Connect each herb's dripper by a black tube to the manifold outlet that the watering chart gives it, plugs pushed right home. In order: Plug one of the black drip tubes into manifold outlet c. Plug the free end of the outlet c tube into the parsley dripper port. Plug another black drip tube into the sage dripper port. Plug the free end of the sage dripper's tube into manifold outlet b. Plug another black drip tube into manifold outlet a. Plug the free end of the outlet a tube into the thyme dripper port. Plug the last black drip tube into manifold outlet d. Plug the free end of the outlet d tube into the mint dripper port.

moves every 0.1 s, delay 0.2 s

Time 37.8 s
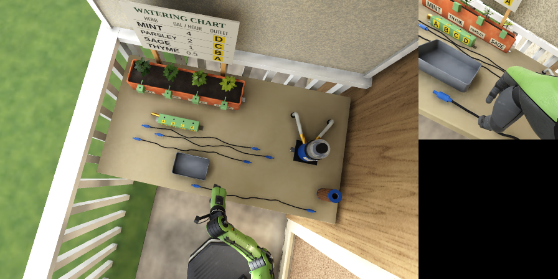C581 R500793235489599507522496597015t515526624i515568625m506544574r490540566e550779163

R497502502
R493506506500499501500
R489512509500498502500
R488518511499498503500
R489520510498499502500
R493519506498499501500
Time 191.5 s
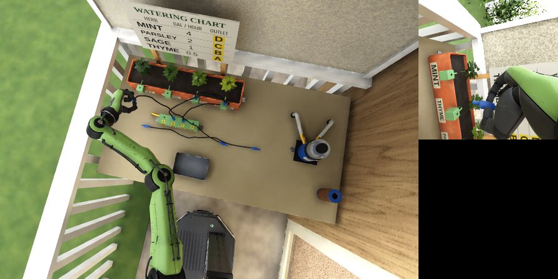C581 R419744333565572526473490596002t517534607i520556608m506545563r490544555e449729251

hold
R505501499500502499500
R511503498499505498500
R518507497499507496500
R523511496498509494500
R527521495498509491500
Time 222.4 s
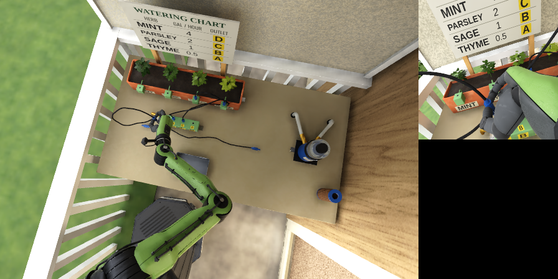C581 R433763318438565543557500582002t518534607i519558608m507545563r489544555e502721226

hold
hold
hold
hold
R495501507501501500500
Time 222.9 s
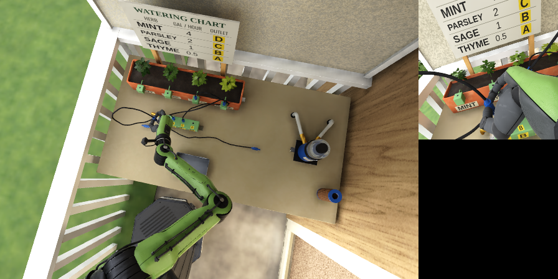C581 R433763318438565543557500582002t518534607i519558608m507545563r489544555e502721226

R490503515502502501500
R485504526502503501500
R484504535502504501500
R486505542501506501500t501508496i501491495
R493505544500507501500t501510495i501490494
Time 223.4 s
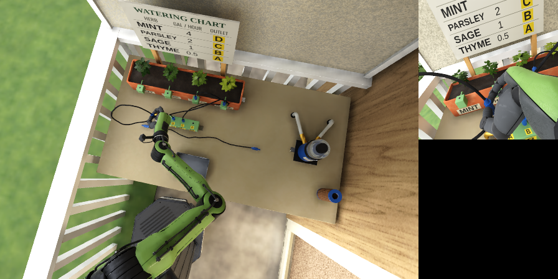C581 R429764326438564547559499580002t518534607i519558608m507545563r489544555e489732228

R503504543499508500500t502512494i502488493
R514505541498508499500t502514493i502487492
R524506535498509499500t502515492i502485490
R531507528498509499500t503516491i498484489
R532506518499507499500
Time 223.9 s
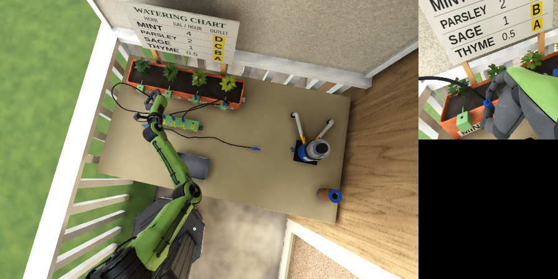C581 R429768348444564553569500572001t517535606i524557608m507545563r489544555e471736239

R528505510500505499500i503484489
R521504504500503499500t503515493i503486491
R514503502500502499500t502510496i502490494m500500499
R508501501t502507497i502492495
R503499500500501500500
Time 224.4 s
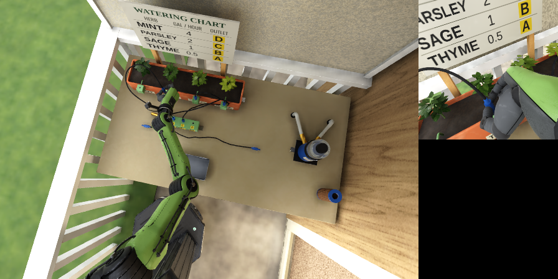C581 R442771355450566557575500566001t518535606i518557608m507545563r489544555e472733242

hold
Rm500500501
R500500500
hold
hold
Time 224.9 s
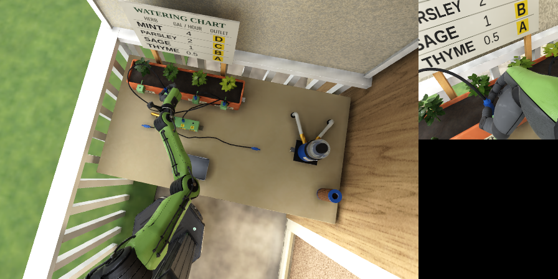C581 R443771355451566557576500565002t519534607i519557608m507545562r489544555e472733242

R500501500502499502500
R500502501504497504500
R500502500506496505500
R500501500506495506500
R501502499506495506500
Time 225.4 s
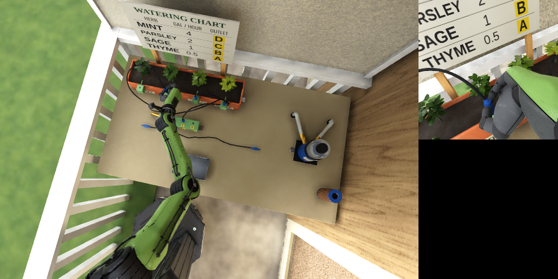C581 R443772355447562558574500567002t519534607i519557608m507545563r489544555e473733241

R501502499506495506500
R501502500506495505500
R501503500505496504500
R500504500
R499505500501499501500
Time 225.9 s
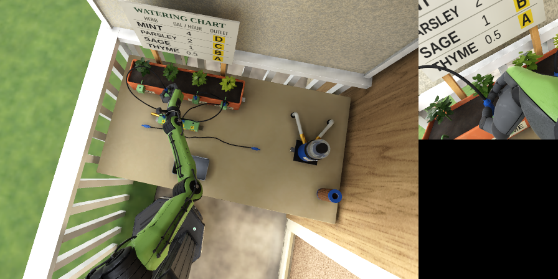C581 R443773355436550559568500573002t519534607i519557608m507545563r489544555e475733240

hold
hold
hold
hold
hold
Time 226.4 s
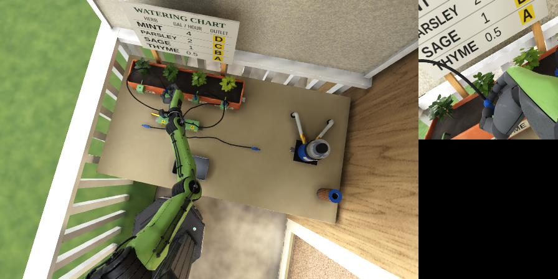C581 R443774355434548559567500575002t519534607i519557608m507545563r489544555e474734240

R500501500499500499500
R500502500499501498500
R500502500
R500502500499500499500
R500503500
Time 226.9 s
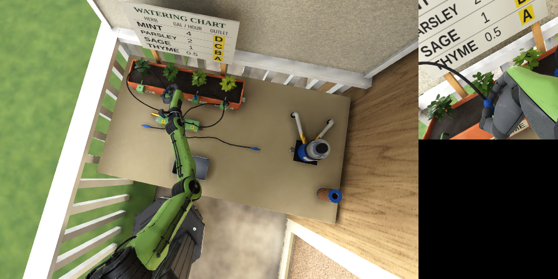C581 R443775355436549559567500574002t519534607i519557608m507545563r489544555e474734240

R500503500
R500503500
R499503500
R499503499
R499504499t500508496
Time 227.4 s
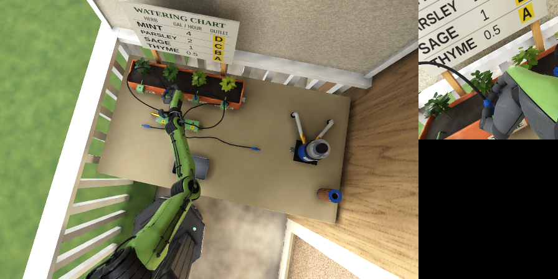C581 R443776355436550558567500574002t519534607i519557608m507545563r489544555e472734240

R499505499500499500500i501491495
R499506499t500510495i501490494
Rt500512495i501488493
R499505499t501513494i503486492
Rt501515493i503485491
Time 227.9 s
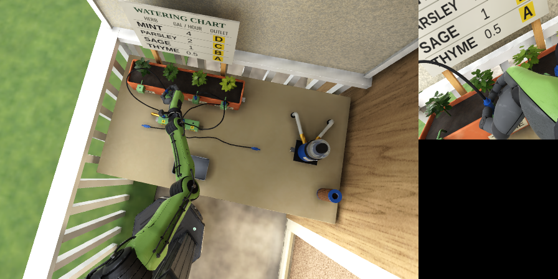C581 R443777355435549558566499575002t518535606i518558608m507545563r489544555e472734240

Rt502516492i504483489
hold
hold
R500503499
hold
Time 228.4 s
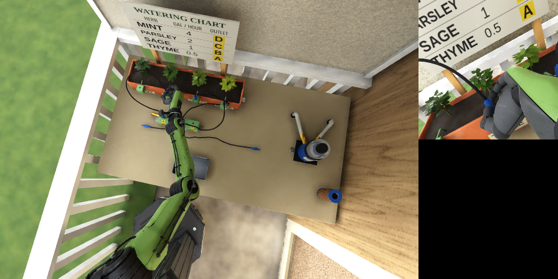C581 R442778355435550558566499575001t517536606i518558608m507545563r489544555e472734240

hold
hold
hold
R500504499
R499506498t502518490i504481486
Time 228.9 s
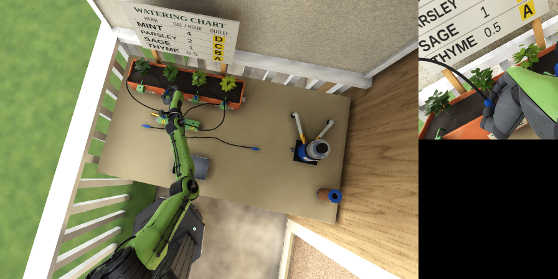C581 R442778355435550558566499575001t518536606i518558608m507545563r489544555e472734240

R499508498i504480486
R500510498
R501511498499500500500i504480485
R501512498
R501514498
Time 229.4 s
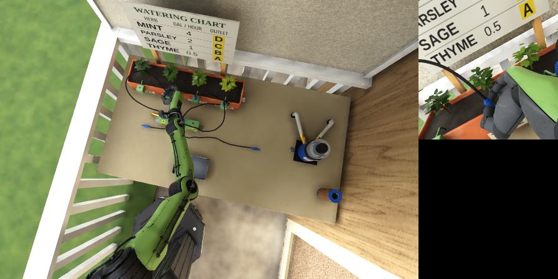C581 R442778355435549558566499575001t518536605i519558608m507545563r489544555e470734241

R502515498
R502514498t503518489i504480487
hold
hold
hold
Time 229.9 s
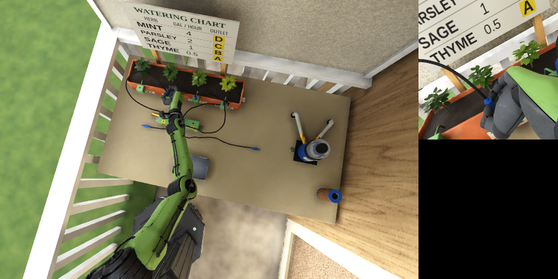C581 R442780355434549558566499576000t518537605i519559608m507545563r489544555e469735241

hold
hold
R502507499t501512493i502486492
R503504499t500503499i500496499
R503502500499501500500t499499500i499501500
R503500501t499498500i497502500
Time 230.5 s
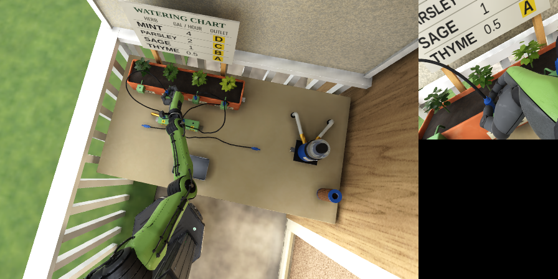C581 R442780355435549558566499575000t519536605i521558608m507545563r489544555e470735241

R502500501t499497500i499503500
Rt499495500i499506500m500500501r500499501
R502498499t499492499i499508499m500499505r500498505
R504497497500500499500t499491501m500499506
R506494495499500498500t499495501m500500506r501499505
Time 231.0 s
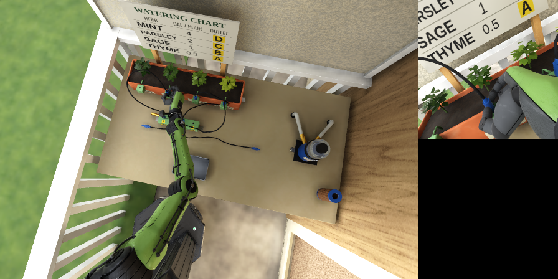C581 R443780355435550558566500575008t518531605i518564608m507545563r489543556e471735240

R506490493500499497500m500500506r501499505
R504483490500498497500t500501500m500499505r501499505
R500476487501498497500t500501500r500499504
R491468483501496497500m500500502
R481463478502494498500
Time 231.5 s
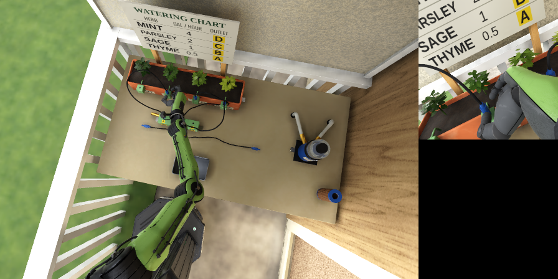C581 R446774352437553557565497576016t517525606i517569607m507543573r490541564e481732237

R473466471501493499500
R470473465499493499500
R472482458497494499500
R477489452495495499500
R485497448493496497500
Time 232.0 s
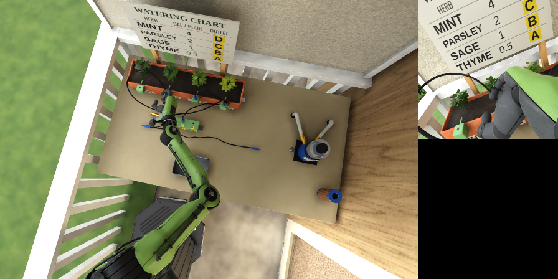C581 R434758337433555551557494582016t517525606i517569607m507544574r490540566e495725231

R493503447492498496500
R500506454491501495500
R504506464493503496500
R504504479496502497500
hold
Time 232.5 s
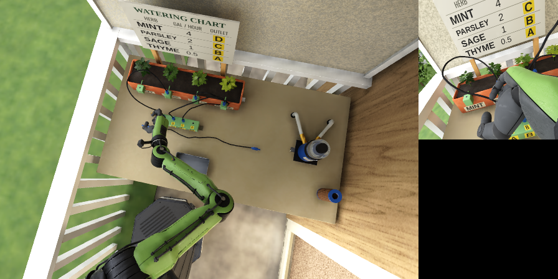C581 R429757312436565542556501583016t517525606i517569607m507544574r490540566e505716227

hold
hold
hold
R500500499500500500500
hold
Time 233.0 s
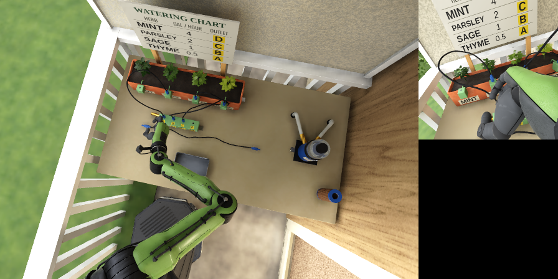C581 R430758309438567541556502583016t517525606i517569607m507544574r490540566e506714227

B494500505
B481500516
B466499523
B459500520
B461500516
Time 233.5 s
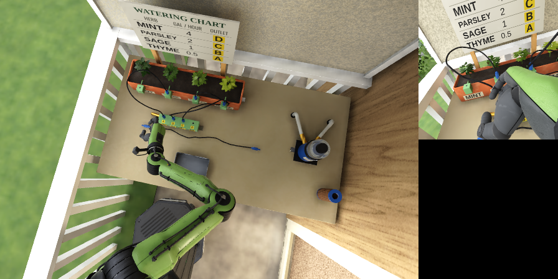C581 R424759304435567536551503586016t517525606i517569607m507544574r490540566e506714227

B474501509
hold
hold
hold
hold
